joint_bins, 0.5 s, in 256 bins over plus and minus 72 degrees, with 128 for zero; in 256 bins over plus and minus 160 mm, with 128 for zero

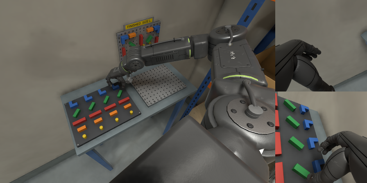R joints 80 65 -101 110 69 -37 16, 502 -226 978, 0 0 -100, 80 60 0, 49, tips 13 7 105, 20 68 105, 5 71 105, -8 34 56, -18 33 51. L joints 143 61 -128 129 81 -67 67, 460 220 1209, 0 0 -100, -100 0 0, 81, tips 13 10 103, 18 -89 104, 3 -90 105, -11 -90 102, -24 -88 86. Torso joints 818. Base. Head -38 53. Camera 112 -46 1480, 47 -38 -80, -62 -78 0

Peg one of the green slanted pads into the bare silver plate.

123 127 127 125 123 133 129 93 128 135 128 128 124 128 128 122 128 128 128 128 128 128 127 128 128 128 128 128 128 128 255 128 128 128 128 128 128 128 128 128 128 128 128 128 128 128 128 128 128 128 128 128
